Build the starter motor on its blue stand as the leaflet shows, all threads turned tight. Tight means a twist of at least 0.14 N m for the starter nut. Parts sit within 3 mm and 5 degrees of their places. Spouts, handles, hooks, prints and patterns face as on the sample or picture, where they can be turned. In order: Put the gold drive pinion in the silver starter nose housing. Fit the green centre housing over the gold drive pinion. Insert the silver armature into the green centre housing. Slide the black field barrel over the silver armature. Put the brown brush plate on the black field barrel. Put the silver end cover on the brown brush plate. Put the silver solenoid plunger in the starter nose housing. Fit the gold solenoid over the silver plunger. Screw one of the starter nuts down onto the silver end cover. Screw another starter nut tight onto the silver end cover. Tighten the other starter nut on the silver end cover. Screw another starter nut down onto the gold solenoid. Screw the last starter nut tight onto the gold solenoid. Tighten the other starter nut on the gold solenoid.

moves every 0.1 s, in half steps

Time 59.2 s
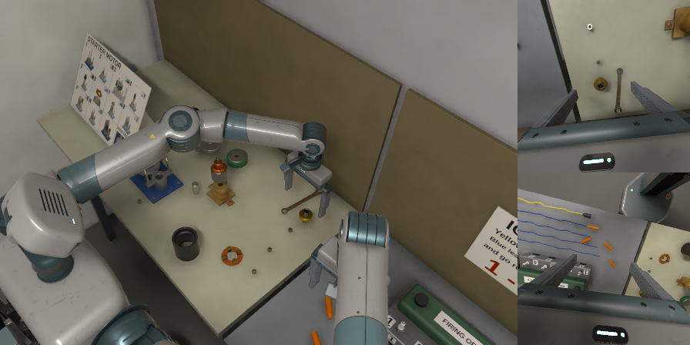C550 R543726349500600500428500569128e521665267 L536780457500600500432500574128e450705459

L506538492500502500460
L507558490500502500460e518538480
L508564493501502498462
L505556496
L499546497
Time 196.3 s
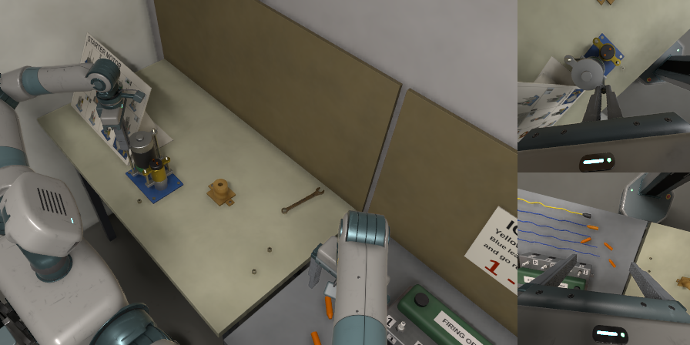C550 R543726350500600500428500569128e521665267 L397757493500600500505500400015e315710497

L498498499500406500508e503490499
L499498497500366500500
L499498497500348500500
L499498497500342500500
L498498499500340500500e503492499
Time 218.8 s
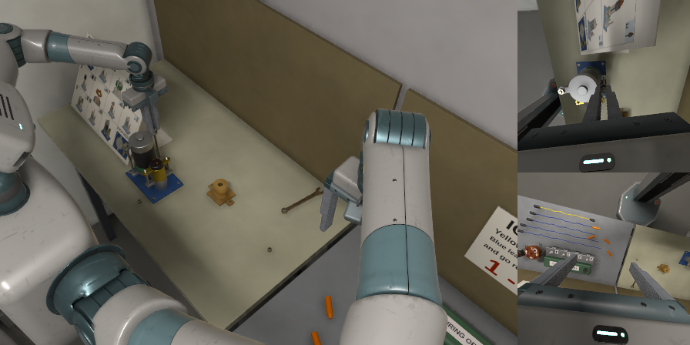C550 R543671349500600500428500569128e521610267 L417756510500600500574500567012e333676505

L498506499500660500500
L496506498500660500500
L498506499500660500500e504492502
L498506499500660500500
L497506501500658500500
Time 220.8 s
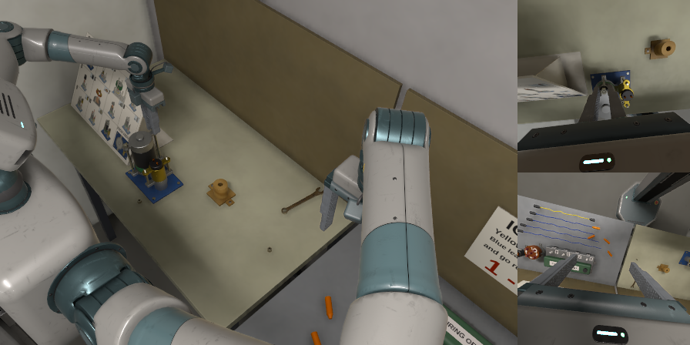C550 R543671350500600500428500569128e521610267 L417757511500600500577500436020e333675505

L499498497500346500500e502498501
L498498499500346500500
L500498500500346500500
L498498499500346500500
L498498499500346500500
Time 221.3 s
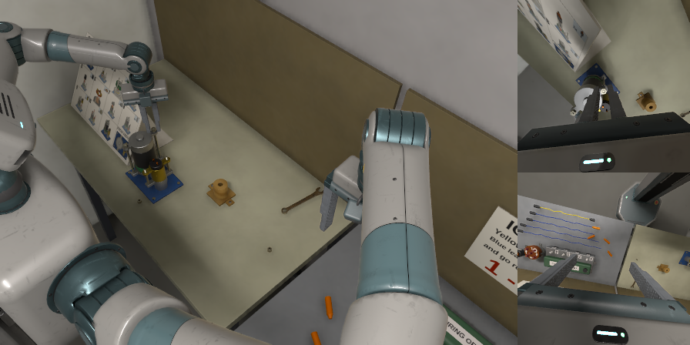C550 R543671350500600500428500569128e521610267 L417757510500600499595500531020e333675505

L498498499500346500500
L498498499500346500500e506504501
L498498499500346500500
L499498497500346500500
L499498497500346500500
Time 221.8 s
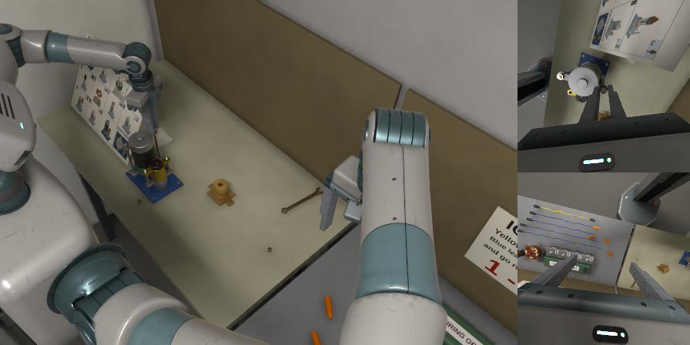C550 R543671350500600500428500569128e521610267 L417756511501600500535500594020e332676505

L499498497500346500500e506504501
L496500498500346500500
L496500498500346500500
L496500498500346500500
L498498499500346500500e506506501
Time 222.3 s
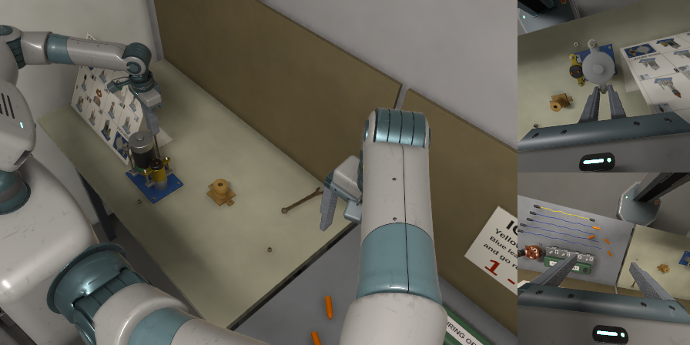C550 R543671350500600500428500569128e521610267 L416757510500600500432500573020e332678504

L500498500500346500500
L498498499500346500500
L499498497500346500500e508500502
L499498497500346500500
L499498497500354500500
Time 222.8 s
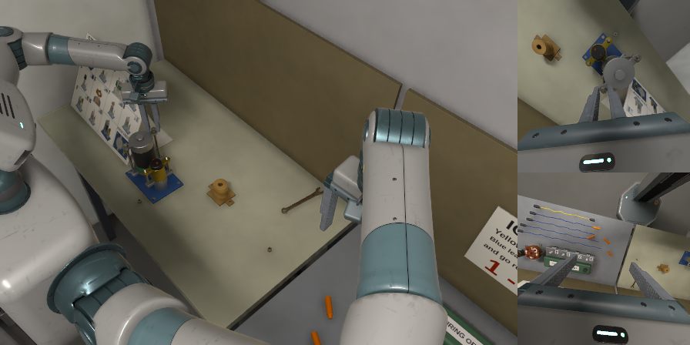C550 R543671350500600500428500569128e521610267 L417756510500600500402500481020e333678505

L498498499500392500500
L498500499500434500500
hold
hold
hold
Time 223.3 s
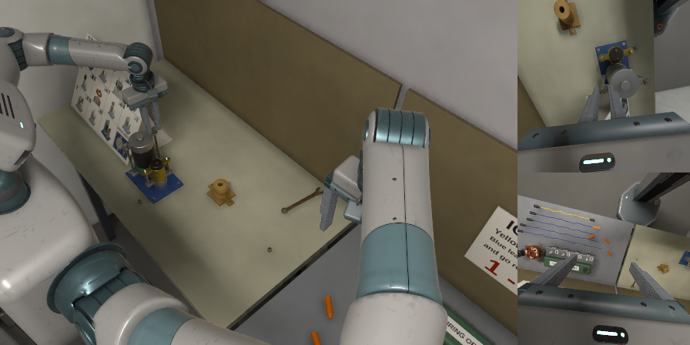C550 R543671350500600500428500569128e521610267 L417757510499600500422499438020e333679505

hold
L499498497500546500480
L499498497500590500500
L499498497500630500500e504492502
L498498499498646499500
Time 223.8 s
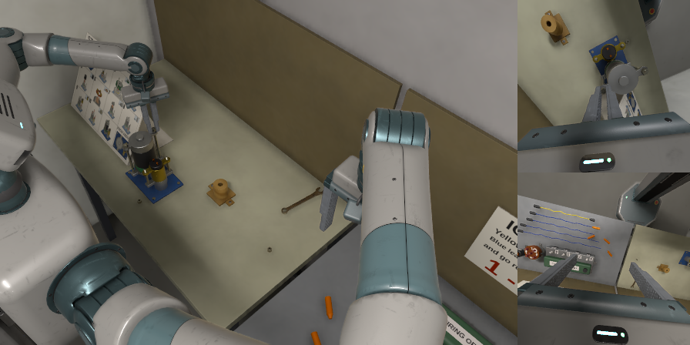C550 R543671350500600500428500569128e521610267 L417757510499600500406499467012e333679505

L498498499498650499500
L498498499498652499500
L499498497500654500500
L499498497500654500500e504492502
L499498497500654500500
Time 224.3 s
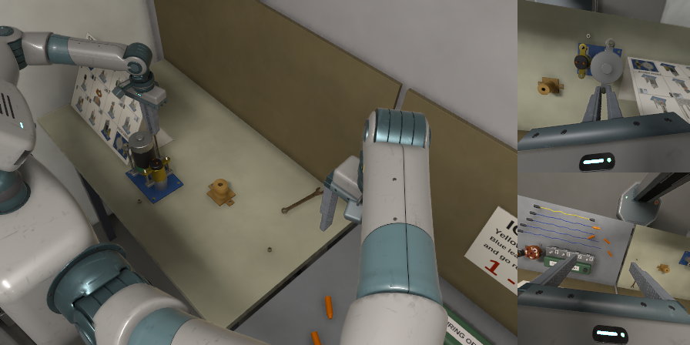C550 R543671350500600500428500569128e521610267 L417757510500600500421500561012e333678505

L499498497498654499500
L499498497498654499500
L497498496498654499500e502496501
L497498496500654500500
L497498496500654500500
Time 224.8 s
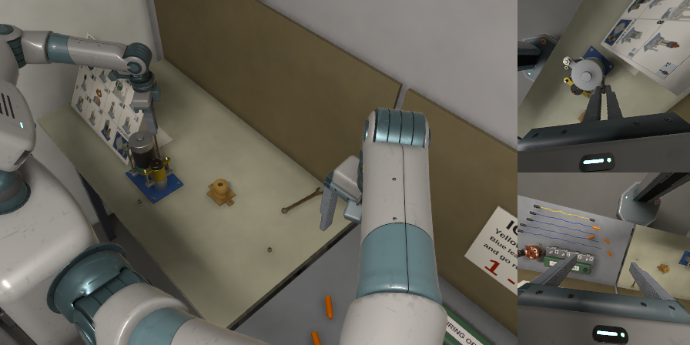C550 R543671350500600500428500569128e521610267 L417757510500600500509500600012e332677505

L496498498500654500500e508492502
L496498498499654502500
L496498498499654502500
L496498498499654502500
L496498498500654500500
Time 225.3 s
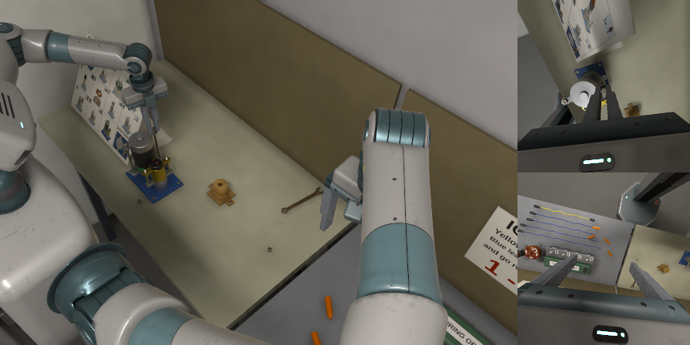C550 R543671350500600500428500569128e521610267 L417757510500600500584500554012e333676505

L496498498500654500500e508494502
L496498498500654500500
L496498498499654502500
L496498498499654502500
L498498499500654500500e508496502
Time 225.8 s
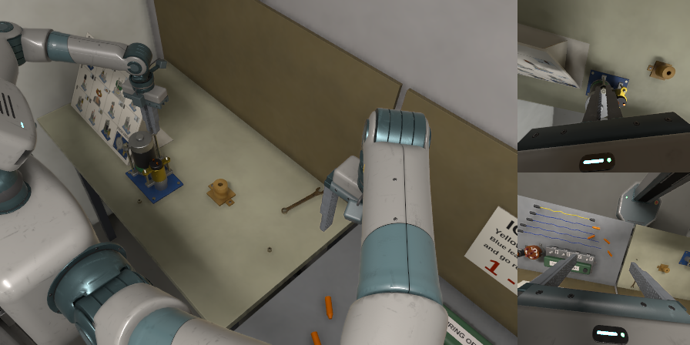C550 R543671350500600500428500569128e521610267 L417757510500600500586500449012e333675505

L498498499500654500500
L498498499500648500500
L498498499500610500500
L498498499500566500500
hold
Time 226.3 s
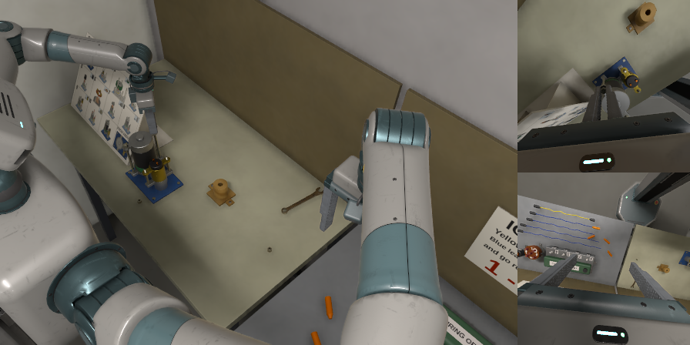C550 R543671350500600500428500569128e521609267 L417757510500600500522500402012e333674505

hold
hold
hold
L498498499500456500510e508498502
L498498499500410500508
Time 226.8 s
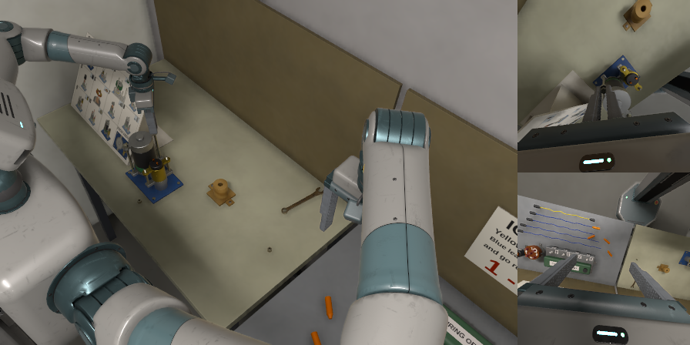C550 R543671350500600500428500569128e521609267 L417757510500600500517500402014e333674505

L498498499500372500500
L498498499500354500500e506504501
L496498498500350500500
L499498497500348500500
L499498497500346500500e506504501
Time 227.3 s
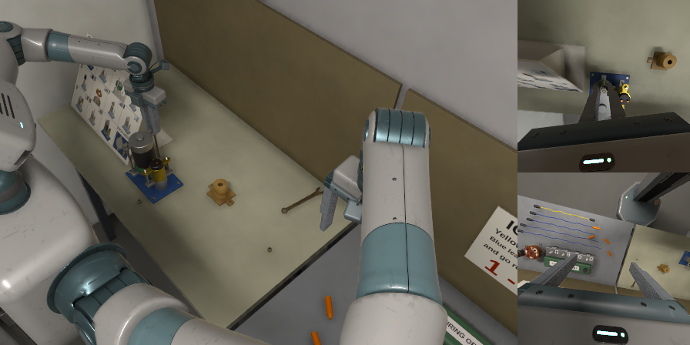C550 R543671350500600500428500569128e521610267 L416757510500600500583500444020e333675505

L499498497502346501500
L498498499502346501500
L498498499502346501500
L498498499500346500500e500504500
L496498498500346500500
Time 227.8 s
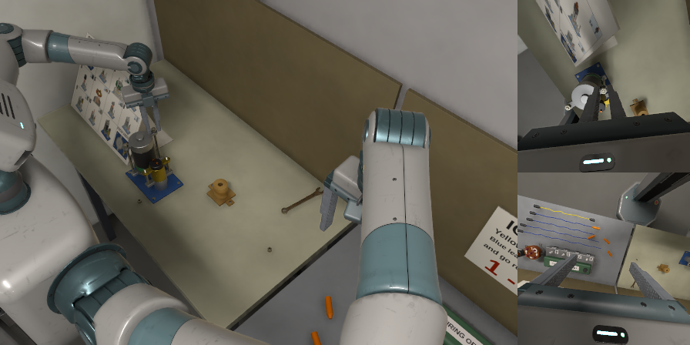C550 R543671350500600500428500569128e521610267 L417757510500600500587500549020e333676505

L498498499500346500500
L499498497500346500500e502500501
L499498497500346500500
L499498497500346500500
L498498499500346500500
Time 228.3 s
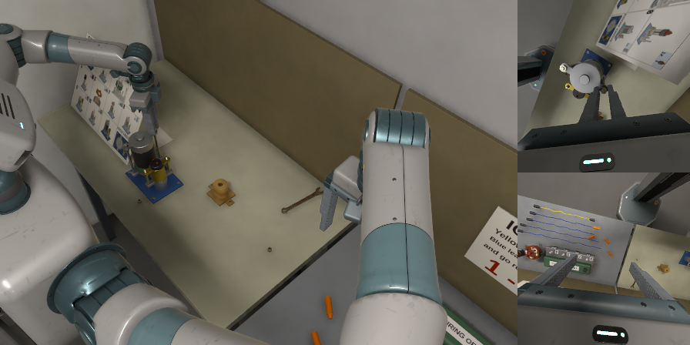C550 R543671350500600500428500569128e521610267 L417757510500600500506500600020e333676505

L498498499500346500500
L498498499500346500500e506502501
L498500499500346500500
L498498499502346501500
L499498497502346501500
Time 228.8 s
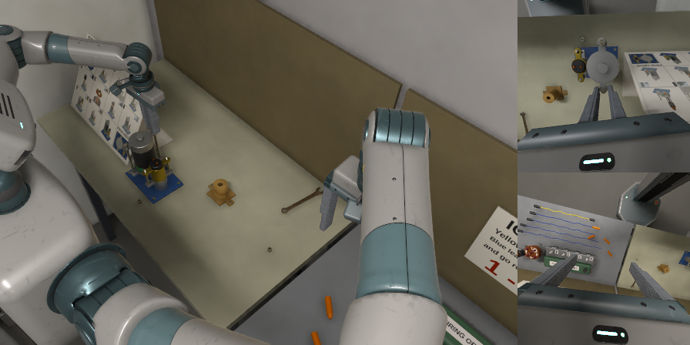C550 R543671350500600500428500569128e521610267 L417757510500600500419500558020e332677505

L499498497500346500500
L499498497501346498500e504506500
L496500498500346500500
L496498498500354500500
L498498499500390500500
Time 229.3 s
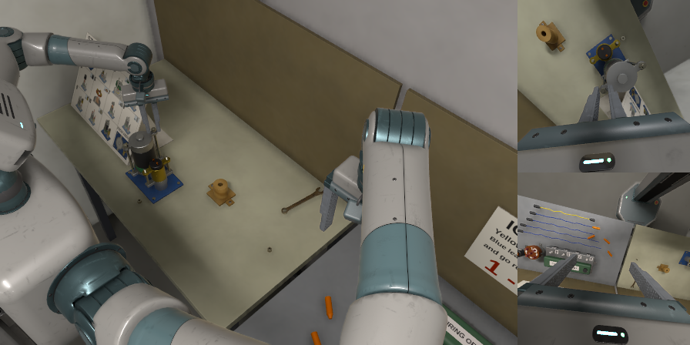C550 R543671350500600500428500569128e521610267 L416757510500600500407500463020e332679504

hold
hold
hold
hold
hold
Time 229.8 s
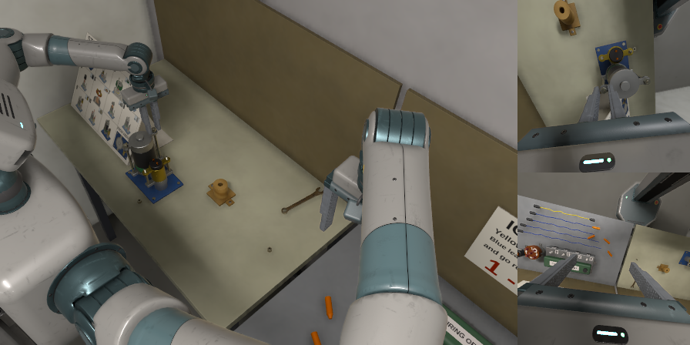C550 R543671350500600500428500569128e521610267 L417757510500600500421500438020e332679504

L498498499500544500480
L498498499500588500500e504492502
L498498499500628500500
L498498499500644500500
L498498499500652500500
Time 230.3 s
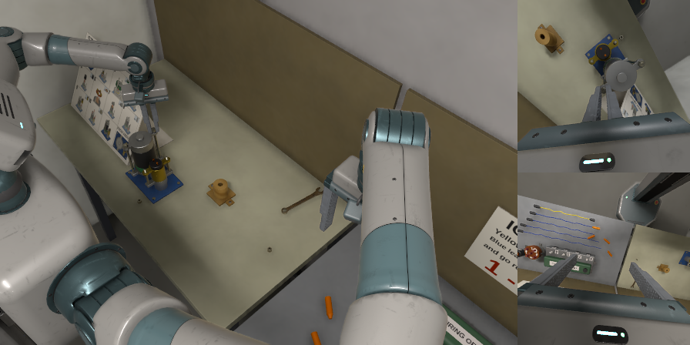C550 R543671350500600500428500569128e521610267 L417757510500600500401500486012e332678505

L498498499500654500500e504492502
L498498499500654500500
L498498499500654500500
L498498499498654499500
L497498496498654499500
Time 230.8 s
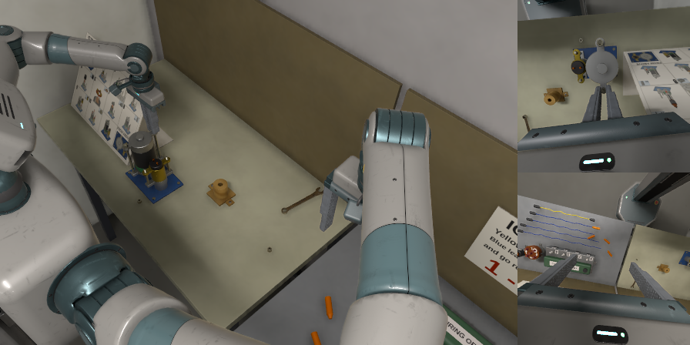C550 R543671350500600500428500569128e521610267 L417757510500600500435500576012e332677505

L497498496498654499500e504490502
L496498498500652500500
L496498498500654500500
L496498498500654500500
L496498498500654500500
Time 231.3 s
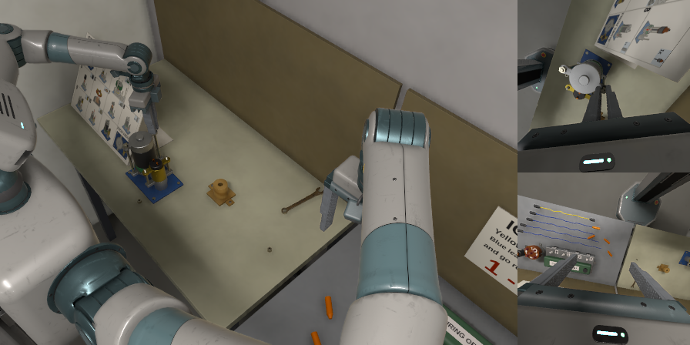C550 R543671350500600500428500569128e521610267 L417757510500600500519500598012e332676505

L496498498500654500500e508494502
L496498498500654500500
L496498498500654500500
L496498498500654500500
L496498498500654500500
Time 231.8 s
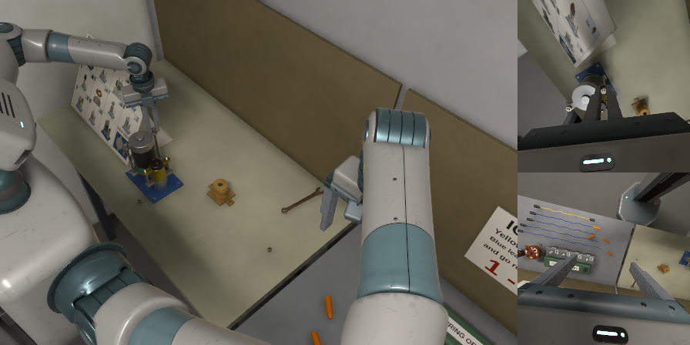C550 R543671350500600500428500569128e521610267 L417757510500600500596500526012e333675505

L496498498500654500500e508496502
L498498499500654500500
L498500499500654500500
L498500499500654500500e510492503
L498498499500654500500
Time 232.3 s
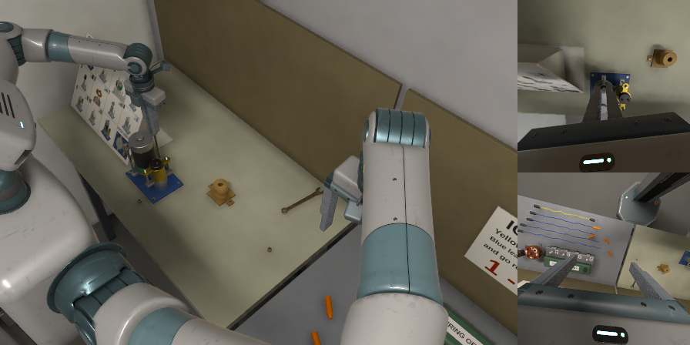C550 R543671350500600500428500569128e521610267 L417757510500600500574500433012e333675505

L498498499500646500500
L498498499500608500500
L496498498500564500500
hold
hold
